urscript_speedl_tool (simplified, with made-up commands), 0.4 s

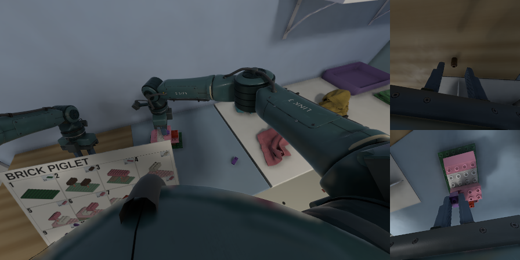R -132 491 410, 0 100 1, -12 -1 99, 14. L -436 548 295, 3 94 -34, 100 -2 3, 40. Base. Head -15 50. Camera 1365, 0 77 64, 100 0 0

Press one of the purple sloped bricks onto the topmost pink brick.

right: speedl(in_tool([-0.006, -0.001, 0.015, 0.00, 0.00, -0.02]), a=5)
right: rq_move(254)
left: speedl(in_tool([0.000, 0.000, 0.000, 0.00, 0.00, 0.00]), a=5)
left: rq_move(161)
set_base([0.000, 0.000, 0.000])
set_head([0.00, 0.00])
